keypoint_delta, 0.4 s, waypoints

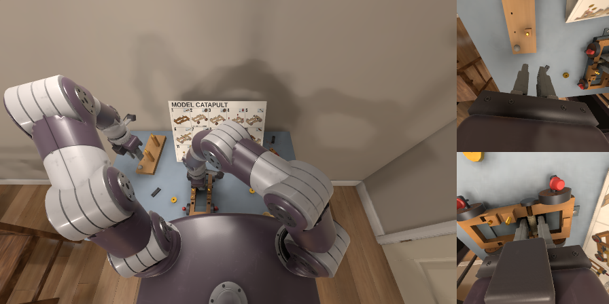R -116 769 318, 1 100 0, 0 0 100, 23. L -370 635 387, 1 100 0, 94 -1 -33, 21. Base. Head 0 57. Camera 806, 0 84 54, 100 0 0

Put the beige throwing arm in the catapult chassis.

R499498500502500500502500500 L501500500498500500498499500 B500500500
